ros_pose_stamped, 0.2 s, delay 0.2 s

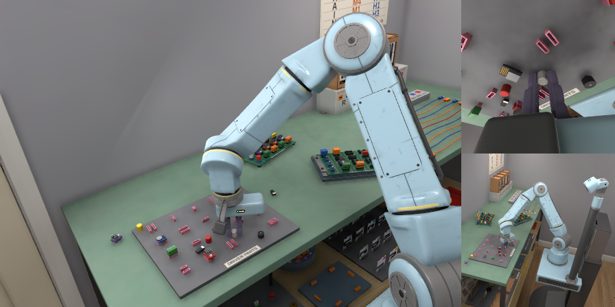R 455 129 25, 0 0 -100, -53 -85 0, 12. Base. Camera -110 469 577, 75 -47 -47, -57 -82 -8
pose: {position: {x: 0.4548, y: 0.1286, z: 0.0245}, orientation: {x: 0.961, y: -0.277, z: -0.001, w: 0.001}}
gripper: {position: 0.0124}
base: {forward: 0.0000, left: 0.0000, turn_left: 0.000}

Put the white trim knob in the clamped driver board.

pose: {position: {x: 0.4585, y: 0.1020, z: 0.0689}, orientation: {x: 0.961, y: -0.277, z: -0.001, w: 0.001}}
gripper: {position: 0.0000}
base: {forward: 0.0000, left: -0.0001, turn_left: 0.000}
